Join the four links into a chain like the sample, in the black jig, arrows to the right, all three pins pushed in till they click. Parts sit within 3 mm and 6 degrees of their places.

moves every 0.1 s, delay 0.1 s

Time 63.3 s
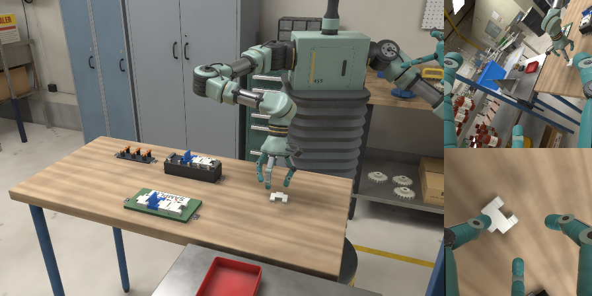C525 R544655505491595471403485479077t500453647i541523646m460523647e490587556 L659565543414512450457537582142t500582647i571459647m429459647e722625584

R507512496
R502507500500498500500
hold
hold
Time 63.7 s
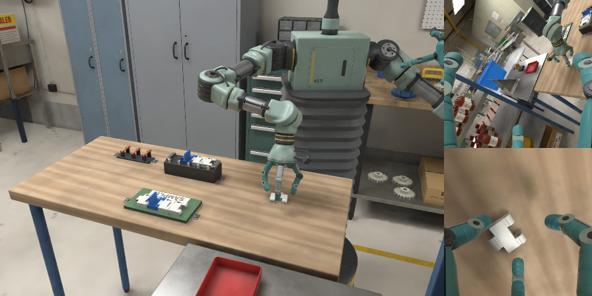C525 R547660503493595470405485473077t500453647i541523646m460523647e491589555 L659565543414512450457537582142t500582647i571459647m429459647e722625584

hold
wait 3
R498499501
hold
hold
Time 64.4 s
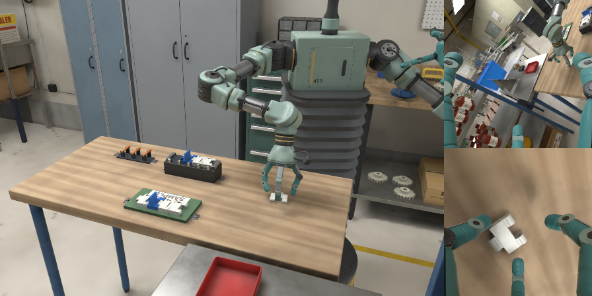C525 R547660503493595470405485473077t500453647i541523646m460523647e491589555 L659565543414512450457537582142t500582647i571459647m429459647e722625584

hold
hold
R499503501t500502500i497499500m503498500
R499506500t500507499i492496499m508495499
R499509500t500502500i498499500m502499500
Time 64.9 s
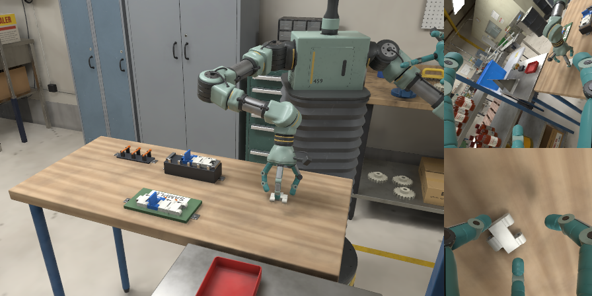C525 R547660503493595470405485473076t500454647i540523646m460523647e491589556 L659565543414512450457537582142t500582647i571459647m429459647e722625584

R500509500499500500500t500506499i493496499m507496499
R500507501t500501500i500500501m500500501
Rt500506499i494496499m507496499
Rt500500501i501501501m498501501
